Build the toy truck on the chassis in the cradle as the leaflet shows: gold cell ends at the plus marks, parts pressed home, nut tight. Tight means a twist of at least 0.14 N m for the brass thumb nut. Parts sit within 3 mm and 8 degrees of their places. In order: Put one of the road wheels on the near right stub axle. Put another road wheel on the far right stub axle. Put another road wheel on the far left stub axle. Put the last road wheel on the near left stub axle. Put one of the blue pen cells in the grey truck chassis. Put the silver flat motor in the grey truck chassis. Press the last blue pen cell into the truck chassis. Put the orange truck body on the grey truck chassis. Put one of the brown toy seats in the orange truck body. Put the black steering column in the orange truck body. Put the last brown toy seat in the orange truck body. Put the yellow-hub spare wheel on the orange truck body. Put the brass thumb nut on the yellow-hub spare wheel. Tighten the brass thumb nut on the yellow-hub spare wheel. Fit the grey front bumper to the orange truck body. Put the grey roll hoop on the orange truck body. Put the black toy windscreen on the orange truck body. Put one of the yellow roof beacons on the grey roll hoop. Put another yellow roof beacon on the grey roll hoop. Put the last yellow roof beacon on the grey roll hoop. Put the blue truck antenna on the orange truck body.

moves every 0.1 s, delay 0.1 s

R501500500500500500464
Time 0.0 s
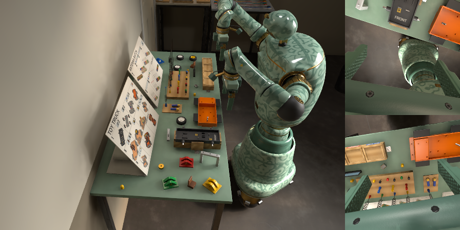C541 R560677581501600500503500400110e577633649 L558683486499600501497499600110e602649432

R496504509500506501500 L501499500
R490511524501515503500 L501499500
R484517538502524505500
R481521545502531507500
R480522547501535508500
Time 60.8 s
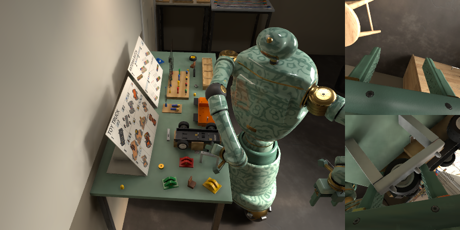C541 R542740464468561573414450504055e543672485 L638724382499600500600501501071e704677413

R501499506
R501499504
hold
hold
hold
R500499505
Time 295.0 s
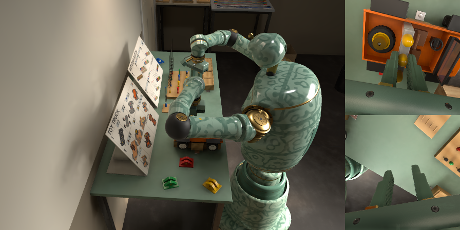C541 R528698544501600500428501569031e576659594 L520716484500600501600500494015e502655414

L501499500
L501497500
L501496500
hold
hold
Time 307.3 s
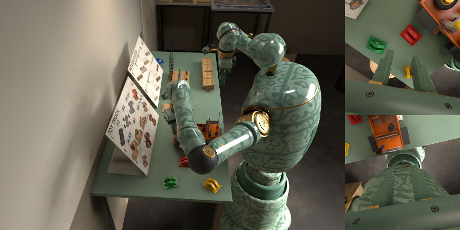C541 R550665496500600501505499600027e566636560 L503697450500600502589499545031e521658381

done
